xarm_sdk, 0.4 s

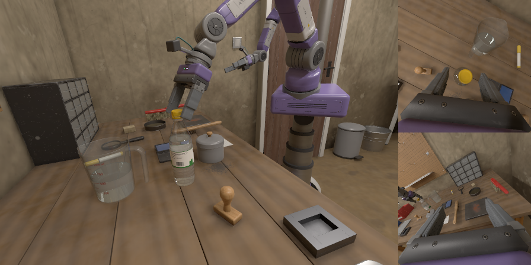R 411 -10 291, 59 77 -24, 72 -63 -28, 94. L 305 723 212, 23 46 -85, 89 -45 0, 70. Camera 30 1117 327, 45 -82 -35, -88 -46 -7
right.set_servo_cartesian([410.6, -10.3, 290.6, -131.2, -68.4, 1.9])
right.set_gripper_position(850)
left.set_servo_cartesian([305.1, 723.0, 211.7, -179.9, -31.3, 63.2])
left.set_gripper_position(633)

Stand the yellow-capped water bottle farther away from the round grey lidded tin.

right.set_servo_cartesian([410.6, -10.2, 290.4, -131.2, -68.4, 1.9])
left.set_servo_cartesian([307.2, 725.8, 207.1, -180.0, -31.4, 63.2])
left.set_gripper_position(271)
